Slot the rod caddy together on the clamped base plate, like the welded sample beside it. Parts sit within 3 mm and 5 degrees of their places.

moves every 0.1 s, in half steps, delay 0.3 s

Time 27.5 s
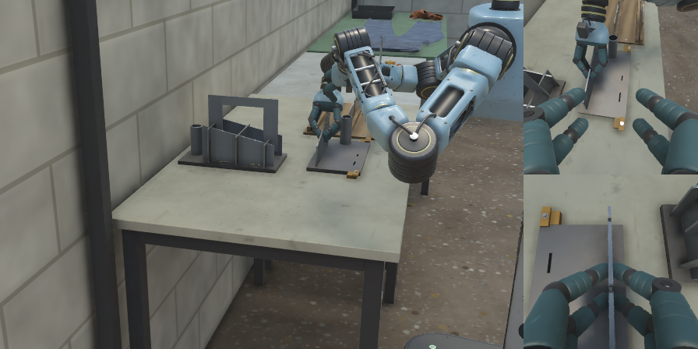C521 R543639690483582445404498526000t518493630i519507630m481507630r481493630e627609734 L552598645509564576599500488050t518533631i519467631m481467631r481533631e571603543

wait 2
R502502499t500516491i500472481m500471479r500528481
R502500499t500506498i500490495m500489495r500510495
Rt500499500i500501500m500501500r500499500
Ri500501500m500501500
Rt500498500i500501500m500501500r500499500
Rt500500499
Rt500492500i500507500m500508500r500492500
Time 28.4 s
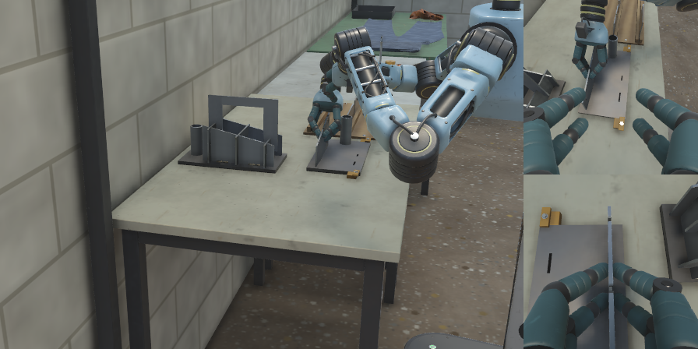C521 R543639690483582445404498526000t519492631i519508630m481508631r481492631e626609734 L553598645509564576599500488050t518533631i519467631m481467631r481533631e571603543

Rt500484500i500516500m500516500r500484500
Ri500514500m500514500r500486500
Rt500493500i500509500m500508500r500492500
Ri500503500
hold
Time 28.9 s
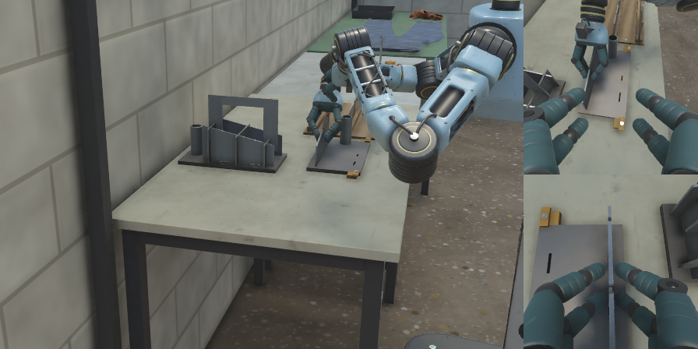C521 R543639689483582445404498526014t519484631i519515631m481515631r481485631e626609734 L552598645509564576599500488050t518533631i519467631m481467631r481533631e571603543

hold
R503492500
R503468500
R503440500
R502418499
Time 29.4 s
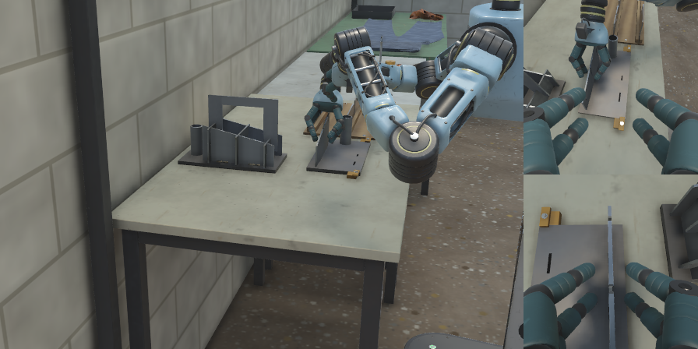C521 R543639689483582445404498526030t519477631i519523631m481523631r481477631e626609734 L552598645509564576599500488050t518533631i519467631m481467631r481533631e571603543

R503404500
R504394499
R507388499
R515388496
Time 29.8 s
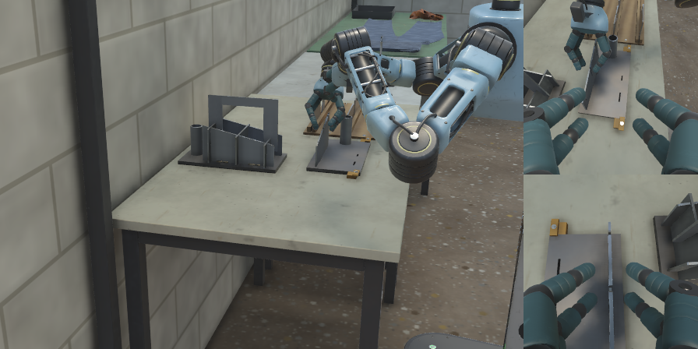C521 R543628689483582445404498526030t519477631i519523631m481523631r481477631e624607735 L553598645509564576599500488050t518533631i519467631m481467631r481533631e571603543

R523398494
R534436490
R536478491
R528502493
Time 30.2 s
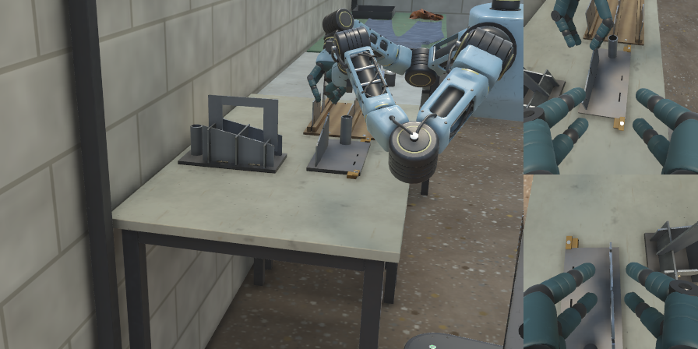C521 R544609689483582445404497527030t519477631i519523631m481523631r481477631e620600736 L552598645509564576599500488050t518533631i519467631m481467631r481533631e571603543

R516504497
hold
hold
hold
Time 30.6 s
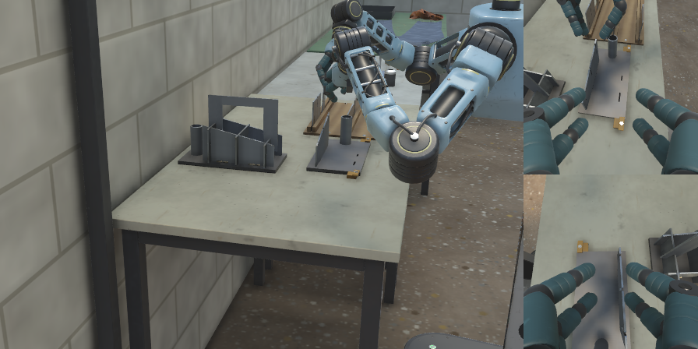C521 R549604688483582445404498527030t519477631i519523631m481523631r481477631e620599738 L553598645509564576599500488050t518533631i519467631m481467631r481533631e571603543

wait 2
B500498501
B499491503
B499481507
B498470511
B498461514
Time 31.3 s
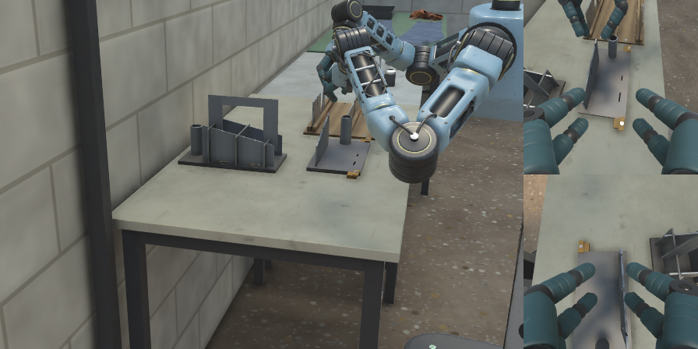C521 R550604688483582445404498526030t519477631i519523631m481523631r481477631e621599738 L553598645509564576599500488050t518533631i519467631m481467631r481533631e571603543

R505500506 B498453517
B497447519
B497442521
B497437523
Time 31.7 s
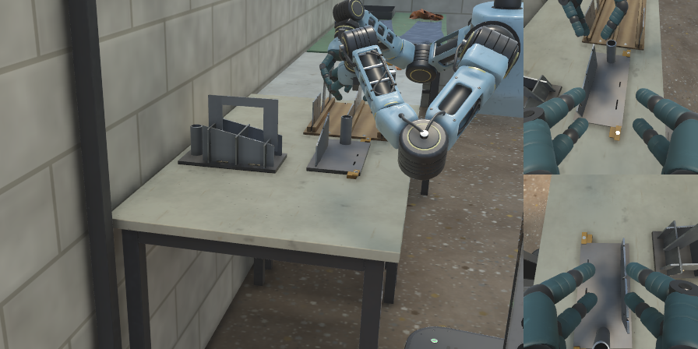C521 R553604695485582445403498523030t519477631i519523631m481523631r481477631e623599748 L557598652507564576600500491050t518533631i519467631m481467631r481533631e579603552

B497434524
B497433525
B497434524
B497436524
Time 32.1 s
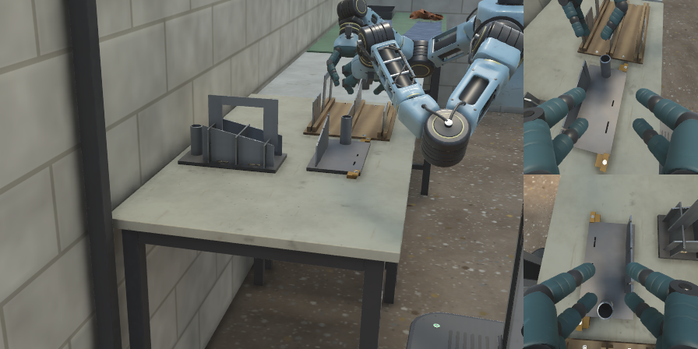C521 R560604712489582444401498517030t519477631i519523631m481523631r481477631e626599769 L567598669502564577600500498050t518533631i519467631m481467631r481533631e595603570

B497440522
B497445520
B498451518
B498459515
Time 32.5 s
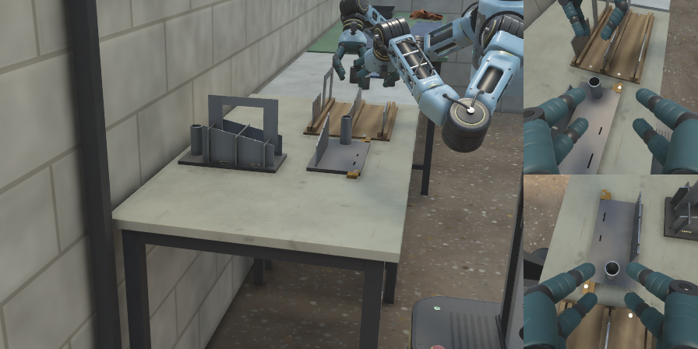C521 R566604732493582443400498510030t519477631i519523631m481523631r481477631e627599793 L576598690496564576600500505050t518533631i519467631m481467631r481533631e612603592

B498468512
B498477508
B499487505
hold
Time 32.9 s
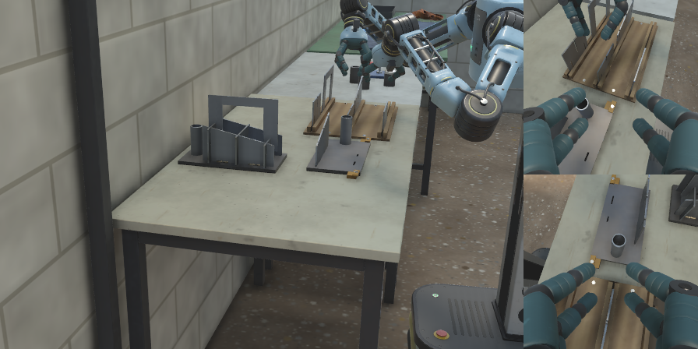C521 R570604747496582442400498504030t519477631i519523631m481523631r481477631e628599812 L582598706492565576599500511050t518533631i519467631m481467631r481533631e623603610

hold
hold
hold
hold
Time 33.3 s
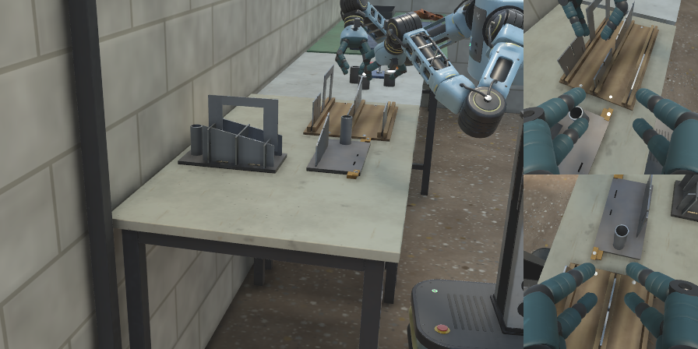C521 R571604752497582442400498502030t519477631i519523631m481523631r481477631e627599817 L584598711490565576599500513050t518533631i519467631m481467631r481533631e626603615

R512498537500502500500t500503500i500497500m500496500r500503500 L493498469500498500500
R519500570500506500500i500495499m500495499r500505499 L481498430500496500500
R524500602500508500500t500511497i500482494m500482494r500518494 L472498396500494500500
R530500618499510498500t500503500i500495499m500494499r500505499 L470498385498494501500e559488467
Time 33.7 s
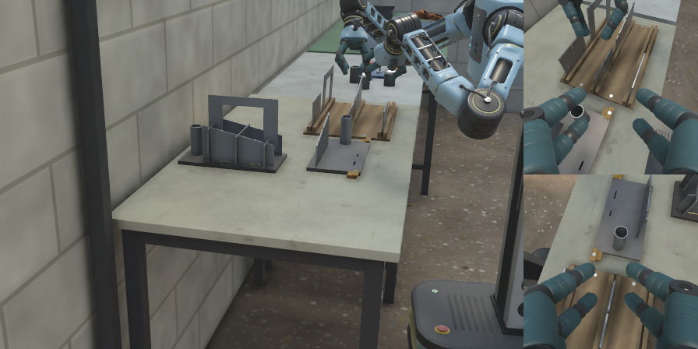C521 R571604751497582443400498502030t519477631i519523631m481523631r481477631e627599817 L584598710490564576599500513050t518533631i519467631m481467631r481533631e626603615

R532498627499512498500t500510497i500485495m500484495r500515495e574482571 L466498377498494501500e552498478
R530500628499512498500t500496502i500507503m500507503r500493503e579468575 L465500376498492501500
R530500628500512497500 L464500374500492500500
R530504628500512497500t500494502m500511503 L464500374499492498500
